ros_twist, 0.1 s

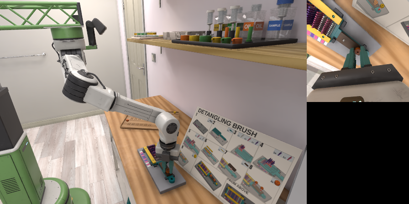R 652 -459 56, 0 0 -100, 80 -59 0, 18. Base. Camera 412 -997 620, 30 87 -38, 94 -34 -4

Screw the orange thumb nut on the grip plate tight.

twist: {linear: {x: 0.003, y: -0.004, z: 0.000}, angular: {x: 0.00, y: 0.00, z: -1.80}}
gripper: {position: 0.011}
cmd_vel: {linear: {x: 0.000, y: 0.000}, angular: {z: 0.00}}
